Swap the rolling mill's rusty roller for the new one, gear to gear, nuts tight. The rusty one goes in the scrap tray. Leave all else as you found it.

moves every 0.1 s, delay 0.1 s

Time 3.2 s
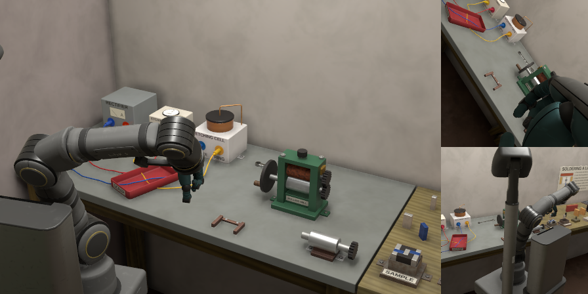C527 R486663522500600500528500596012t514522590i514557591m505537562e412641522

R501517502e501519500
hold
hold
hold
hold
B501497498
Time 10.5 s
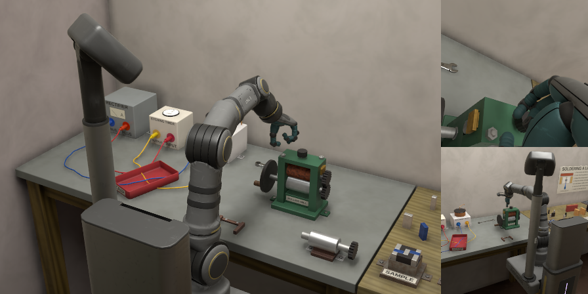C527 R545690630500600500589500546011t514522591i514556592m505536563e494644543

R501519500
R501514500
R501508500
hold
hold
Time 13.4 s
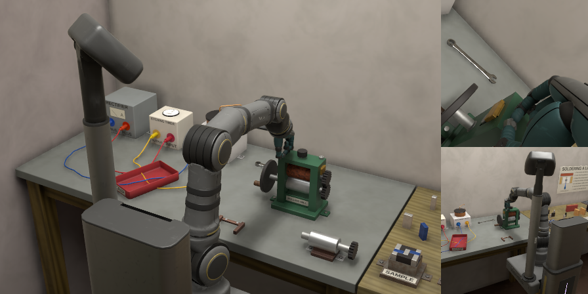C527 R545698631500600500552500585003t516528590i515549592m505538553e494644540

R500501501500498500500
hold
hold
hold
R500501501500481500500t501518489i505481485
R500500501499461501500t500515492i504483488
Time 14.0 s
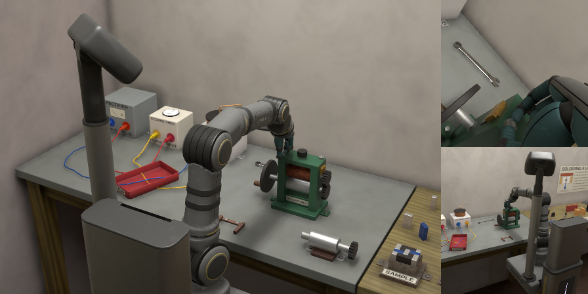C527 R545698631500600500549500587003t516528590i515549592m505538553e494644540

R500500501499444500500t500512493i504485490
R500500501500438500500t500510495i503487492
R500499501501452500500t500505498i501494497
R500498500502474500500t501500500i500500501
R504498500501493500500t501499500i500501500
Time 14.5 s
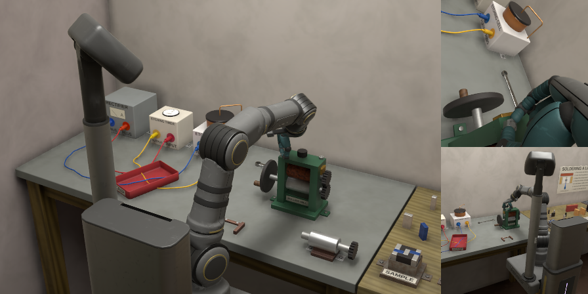C527 R545698631500600499482501598003t516528591i515549592m505538553e503646545

R508498501t500498500i500502500
R511499499500502500500i500502499
R510500496
R499500493t499500500i500502500m500499503
R484500492t499501500i500501500m500500505
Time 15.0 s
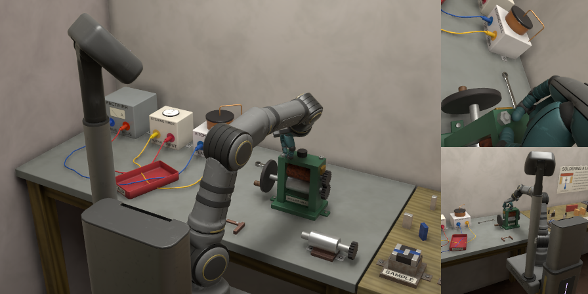C527 R548698631500600500481500598006t516526591i515552592m505538553e505647546

R479500499m500500505
R480500507i500498499m500500505
R498500512i501496498
R516500512m500499503
R522500504m500500502
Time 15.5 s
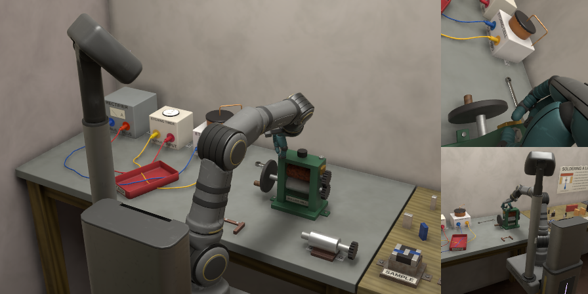C527 R542698631500600500481500598005t515527591i515552592m505537560e502646545

R519500493
R504501489t496504498
R486500488t498502499
R479500497
R481500507i500498500
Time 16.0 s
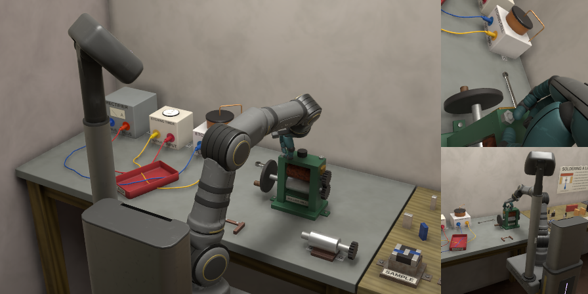C527 R546698630501600501482499598006t514527590i514555592m505537562e504646545

R497500511
R516500512i500499500m500500501
R522500503
R520500494
R504501489
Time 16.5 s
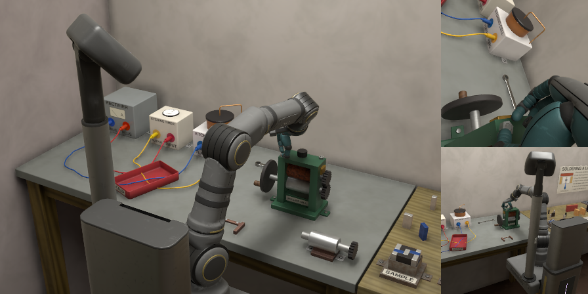C527 R546698632500600500481500598007t516525591i515552592m506537562e505647546

R485500488
R479500496
R481500507
R498500512
R516500512
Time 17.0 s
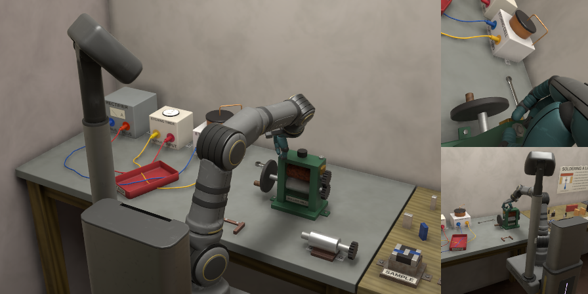C527 R542698630501600500481500598005t514527590i515552592m506537562e502646544

R522500504
R519500494
R504501489
R486500488
R479500496
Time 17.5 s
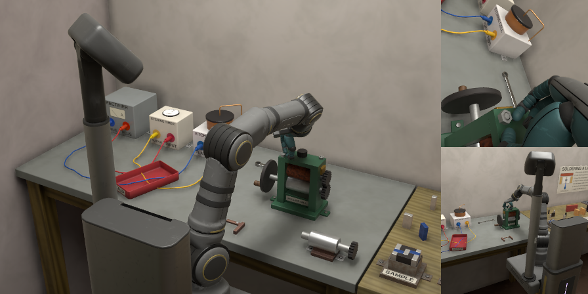C527 R548698631500600500481500598005t514527590i515552592m506537562e505647546

R482500507
R497500511
R516500512
R522500504
R519500494
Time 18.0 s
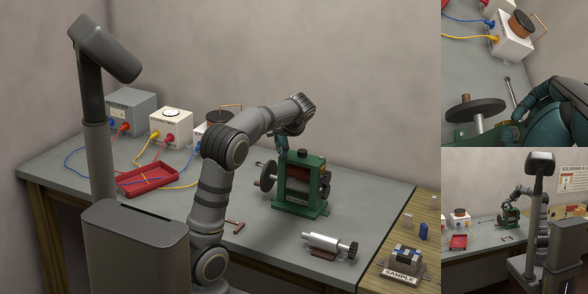C527 R544698632500600500481500598008t517524591i515552592m506537562e503646546

R504501489
R486500488
R479499497
R482500507
R497500511
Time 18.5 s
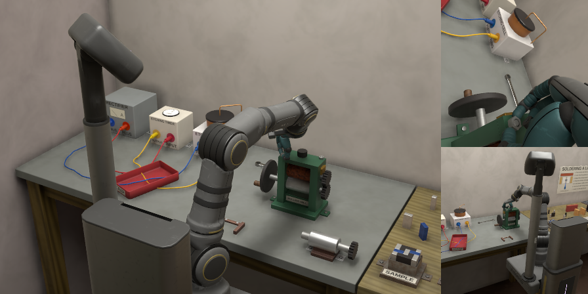C527 R544698630500600500481500598006t514527590i515554592m506537562e502646544

R516500512
R521500508
R518500505
hold
Rt499503499
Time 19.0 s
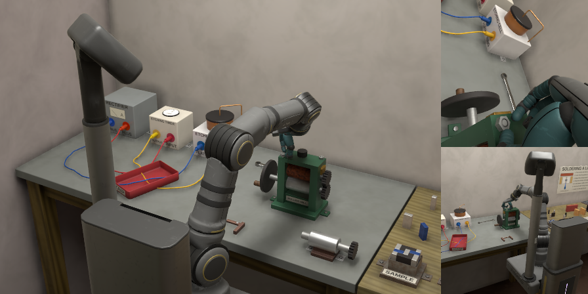C527 R547698633500600500481500598007t515525591i515552592m506537562e506647547

Rt500501500
hold
R501500498
R502500492
R499500487
R489500486
R480500491
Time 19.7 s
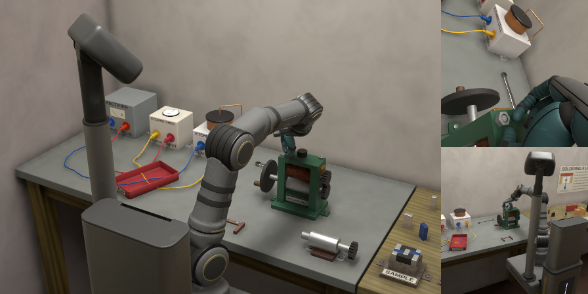C527 R548698631500600500481500598005t514527591i515552592m506537562e505647546

R480500502
R489500509
R508500512
R520500509
R521500498
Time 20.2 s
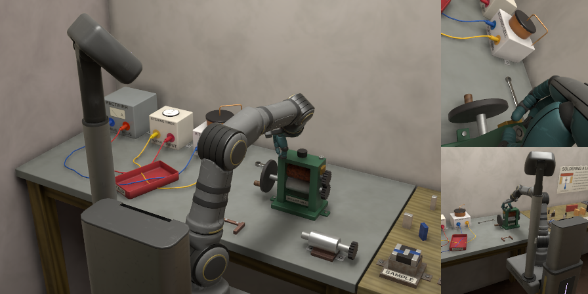C527 R543698631501600500481500598005t514527591i515552592m506537562e503646545

R513500491
R494501488
R481499491
R480499502
R488500510
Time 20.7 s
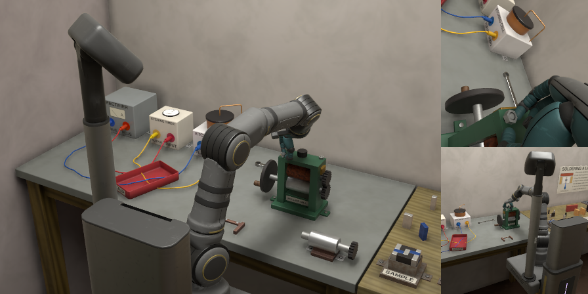C527 R546698630501600501482500598006t514527591i514555593m506537562e503646545

R507500512
R520501509
R521500498
R513500491
R494500488
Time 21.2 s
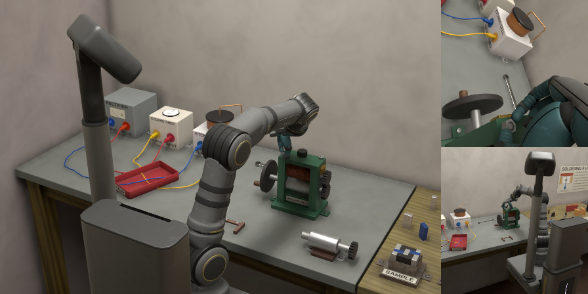C527 R545698632500600500481500598007t517524592i515552592m506537562e505647546

R481499491
R480499502
R488500510
R507500512
R520501509
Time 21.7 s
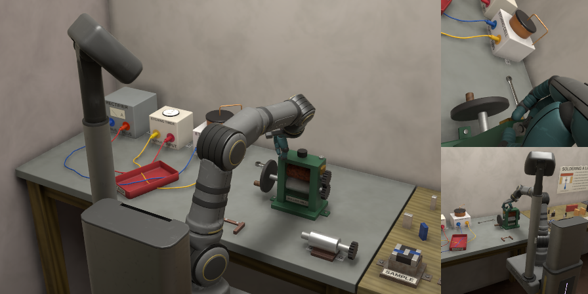C527 R542698630501600500481500598005t514527591i515552592m506537562e502646544

R521500498
R513500491
R494500488
R481500491
R480500502
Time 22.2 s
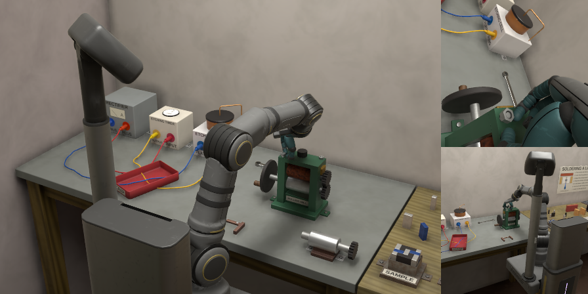C527 R547698630500600500481500598005t515527591i515552592m506537562e504647545

R487500510
R507500512
R520500509
R521500498
R513500491
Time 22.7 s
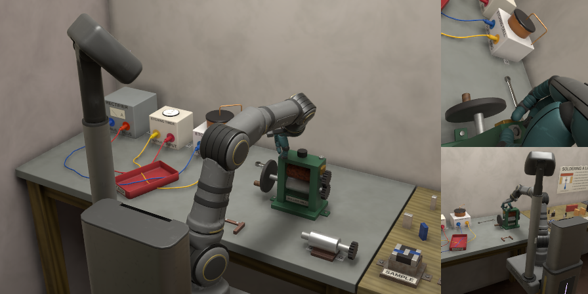C527 R544698632500600500481500598007t516525591i515552592m506537562e504647546

R494500488
R481499491
R480499502
R488500510
R507500512
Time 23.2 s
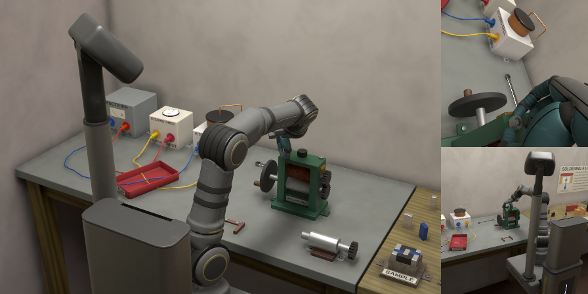C527 R545698630500600500482500598006t514527591i514555593m506537562e502646544

R520501509
R521500498
R513500491
R494500488
R481500491
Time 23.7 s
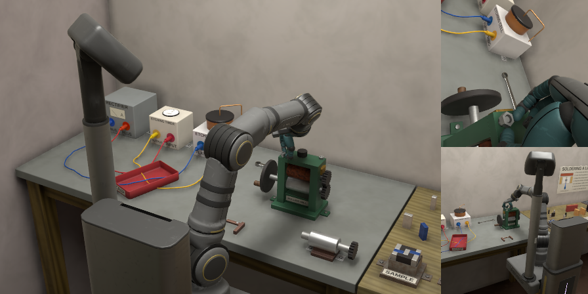C527 R548698631500600500481500598005t515526591i515552592m506537562e505647546

R480500502
R488500510
R507500512
R520500511
R520500506
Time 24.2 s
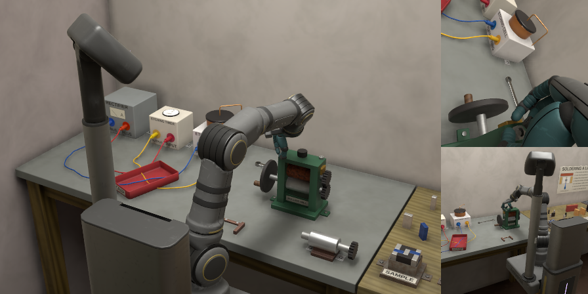C527 R543698632500600500481500598005t515527591i515552592m506537562e503646545

hold
Rt498504498
Rt500502499
hold
Rt500498500i500502500
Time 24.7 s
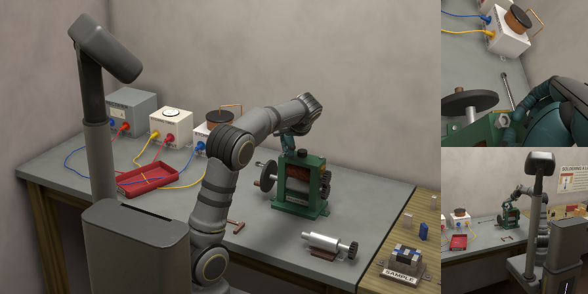C527 R548698633500600500481500598004t514527590i515552592m506537562e506648547

R500499497500506501500t500496500i500504500
R498499493500514501500
R495499492500521500500
R492499494500525500500t500500501i500499500
R492499497500520500500t500504500i500495500
R495500499500513500500i500495500
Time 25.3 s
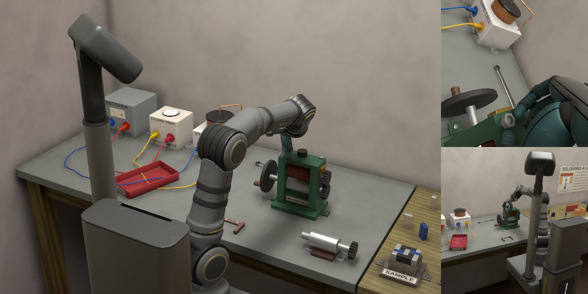C527 R546698631500600500500500600010t514524590i515555592m505537563e501646544

R498500500500503500500t500504500i500495500
R500500500500497500500i500495500
R501500501500491500500t500497500i500499499
R501500500500488500500t501500499i501497498m500500499
R500500500500484500500t501503497i501495496m500500497
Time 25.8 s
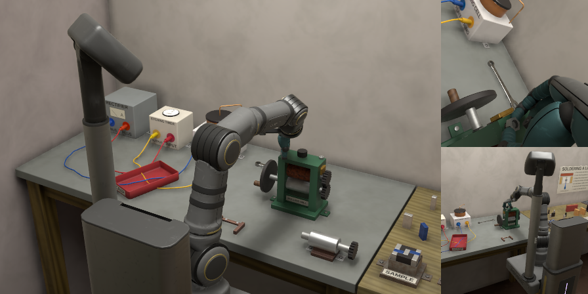C527 R545698631500600500507500600004t514527591i515550593m506537562e499645543

R500499500500482500500t500505497i501493496
R500498500500481500500i501494497m500500497
R500497500500484500500t500505498i501493497m500500497
R500497500500488500500
Rt501506498m500500497
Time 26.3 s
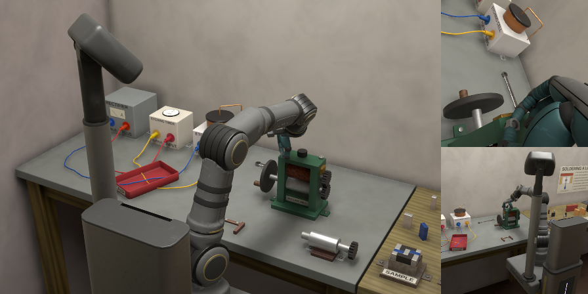C527 R545698631500600500486500599003t515528589i515549591m506537559e503646545

R501497499i501493497
Rm500500498
Rm500500498
hold
R500499499500501500500t500504498i501495497
R500501499500502500500t500501500i500499500m500500501
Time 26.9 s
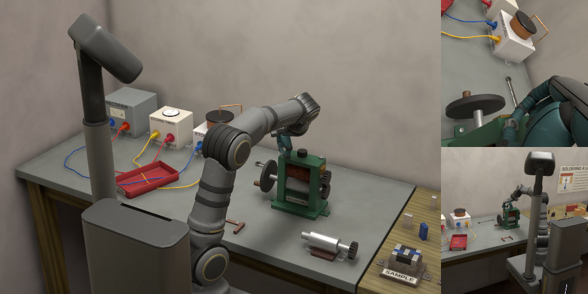C527 R545698631500600500478500598003t515528590i515549592m506537554e504647546

R499502499500504500500t500499500i500501500
R495502498t500498500i500501500
R491501499i500501499
R490501502
R496500506t500501500
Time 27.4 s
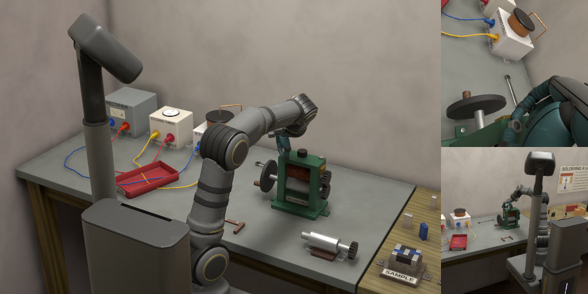C527 R544698631500600500482500598005t515526590i515551592m506537555e503646545

R510500508i500501500m500500503
R520500507m500500505e518506508
R520500504
R515500503
Rt497504499
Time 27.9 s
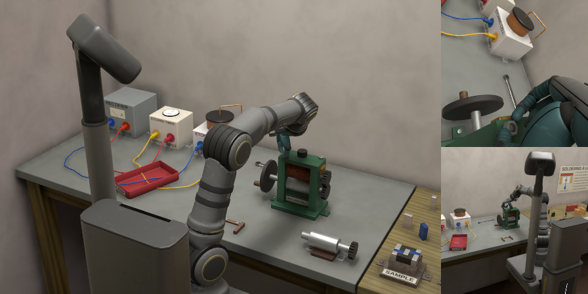C527 R546698632500600500482500598008t517524591i515552592m506537559e506647546

hold
Rt500501500m500500501
Rm500500502
Rt500498500i500502500
R500500497500501500500t500496500i500504500
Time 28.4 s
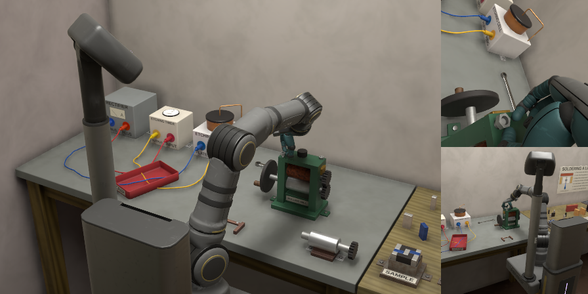C527 R548698633500600500482500598004t514528591i515552592m506537561e507648547

R499499494500502500500t500496500
R496499493500503500500
R492499494500504500500
R492500497
hold
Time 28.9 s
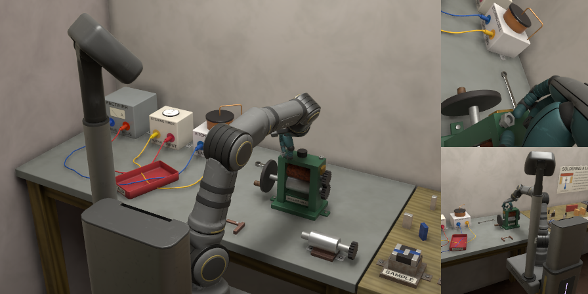C527 R546698631500600500484500599010t514524590i515556592m506537562e505647545

hold
Rt500501500i500498500
Rt500505500i500495500
Ri500495500
Ri500495500
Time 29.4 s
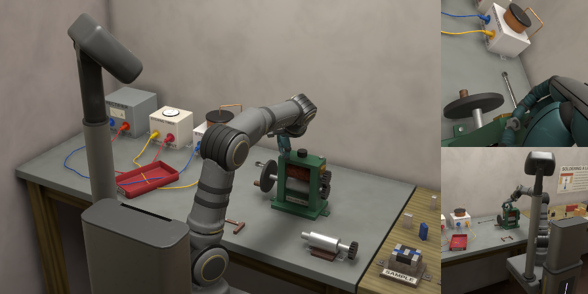C527 R545698631500600500486500599006t514526591i515553592m506537562e503646545

Rt500499500i501495500
Rt500497499i500499499
Rt500501499i500497498m500500499
Rt501504498i501495497m500500497
Rt501506498i501494497
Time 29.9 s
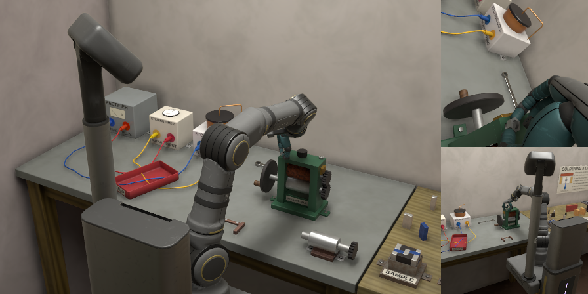C527 R545698631500600500486500599004t514526590i515549591m506537561e503646545

R501499499500498500500t501506498i501493497m500500497
R501499499500496500500m500500497
R501499499500492500500t500506498
R500500500500488501500m500500497
R500500500500484501500
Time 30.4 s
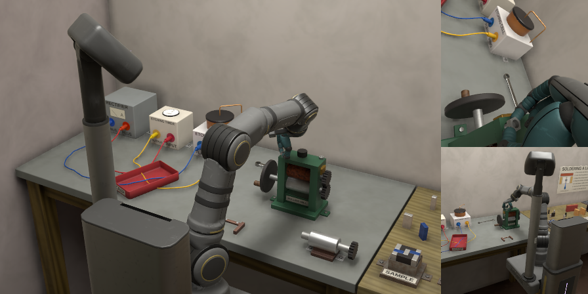C527 R545698631500600500481500598002t514528590i515548591m506537557e504646545

R500499500500481500500
R501499500500482500500m500500498
R501497500500484500500
R501497500500489500500
hold
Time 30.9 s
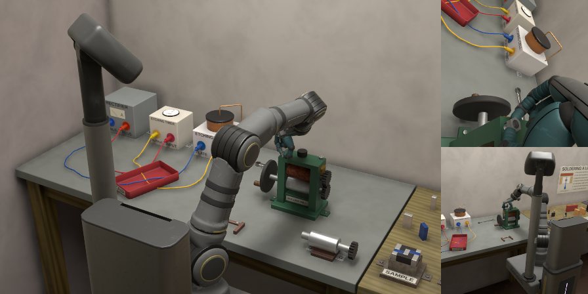C527 R545698631500600500460500592002t514528590i515548591m506537554e509649548

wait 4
R500500500
R499500500
hold
hold
hold
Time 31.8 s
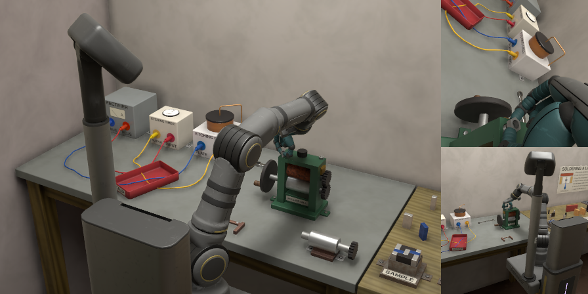C527 R545697631500600500455500589002t514528590i515548591m506537553e510649548

R501497501
R501495501
R501490500
R501485499
R507476496500502500500
R516470492500505500500
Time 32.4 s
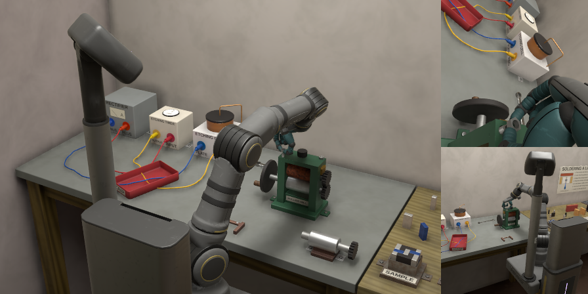C527 R545695631500600500455500589002t514528590i515548591m506537553e510649549

R533469484500509500500
R547474476500512500500
R559487470500513500500
R563501468500513500500
R561519469500513500500
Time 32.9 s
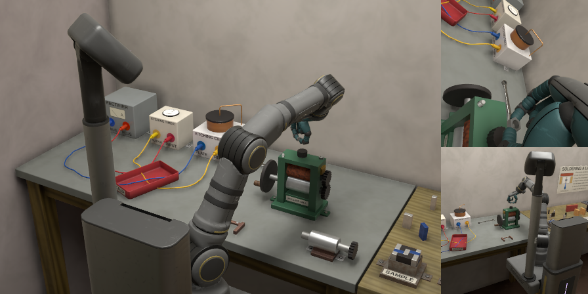C527 R558684625500600500466500594002t514528590i515548591m506537553e514650548

R557533471500514500500
R550546475500514500500
R543555478500514500500
R535562482500513500500
R529566484500513500500
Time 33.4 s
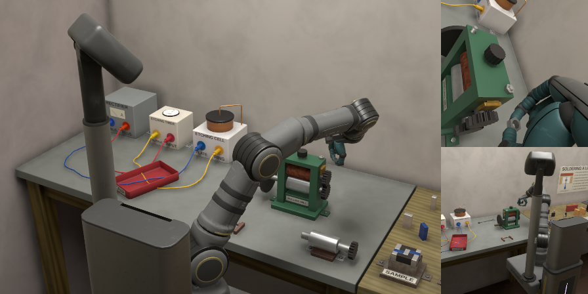C527 R578695614500600500482500598002t514528590i515548591m506537553e522654546

R523569488500514500500
R518570491500513499500
R512567494500513499500t502506498m500501499
R507560495499511499500
R503547497499508500500
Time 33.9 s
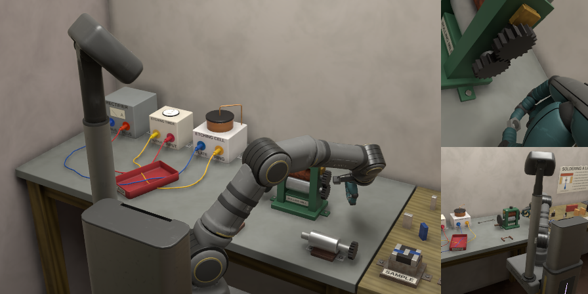C527 R590725608499600500503500600003t514528590i515548591m506537553e526657546

R501534499500506500500
R500522500500503500500
R500513501
R500507501
hold
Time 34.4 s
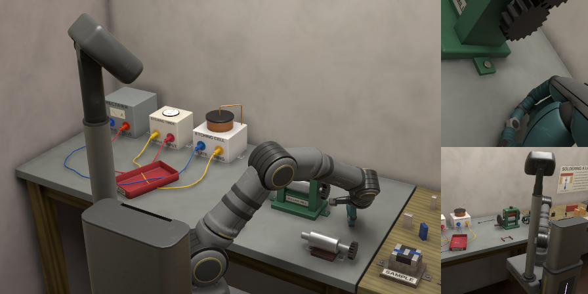C527 R591739608499600500511500599003t515528590i515548591m506538553e529659546

hold
Rt501505498i501496498
R500503500t500502500i500498500
Rt500499500i500501500
hold
Rt500498500i500502500
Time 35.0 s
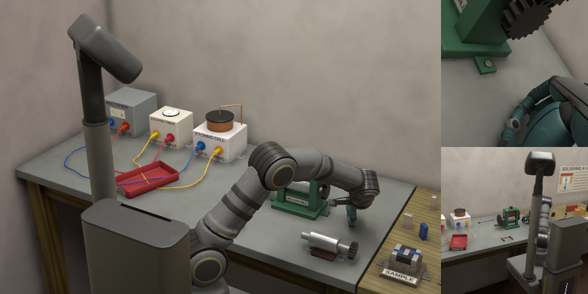C527 R591739608500600500511500599004t515527590i515548590m506538553e530659546

Rt500497501i500503501
Rt500494501i499507501m500500501
Rt499494502i498509502m500499505
Rt499494502i498509502
Ri498508502m500500505
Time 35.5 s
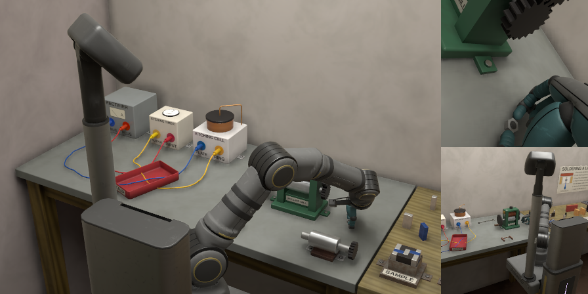C527 R591740608500600500511500599010t515523590i515554590m506537555e530659546

R500501500t499496501m499500505
R500494500t500499500i500501501m499500505
R500484501500501500500t500506499i501493499m500499502
R500469501500507500500t501514495i502486495m500500498
R499457502500514500500t502519492i503483491
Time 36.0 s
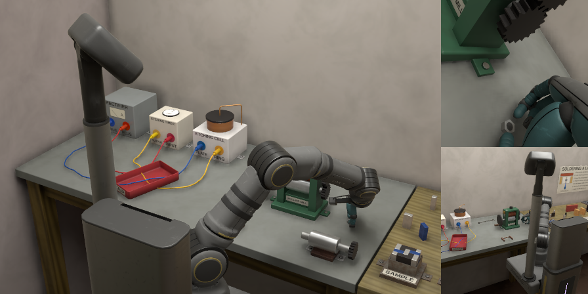C527 R591737608500600500512500599009t514523590i515554590m505537561e529659546

R497450502500520500500t500496502i499506502m500500502
R496448504500523500500m500500503
R494447506500524500500i497511505
R492448508500525500500i498504501
R489449511500525500500
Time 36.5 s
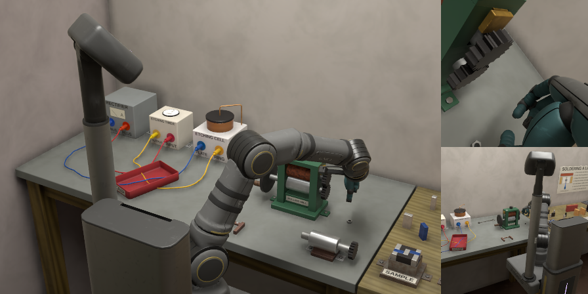C527 R589719609500600500536500593009t514524590i515555591m505537562e518652546

R487450513500525500500
R484452516500525500500
R480455519500525500500
R476460523500525500500
R471468527500524500500
